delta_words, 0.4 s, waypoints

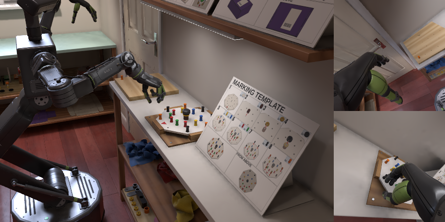R -56 592 1380, 8 100 1, 99 -8 13, 22, tips 15 28 124, 24 65 125, 6 66 126, -10 40 66, -22 40 59. L -447 341 1885, 0 100 0, -92 0 -38, 96, tips 15 12 123, 21 -106 124, 4 -106 125, -13 -107 122, -28 -104 102. Base. Camera 685, 0 42 91, 100 0 0

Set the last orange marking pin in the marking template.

R left 58 down 2 away 135 ccw 17 open 1t500500500i500500500m500500500r500500500l501499501 L right 1 tipaway 0
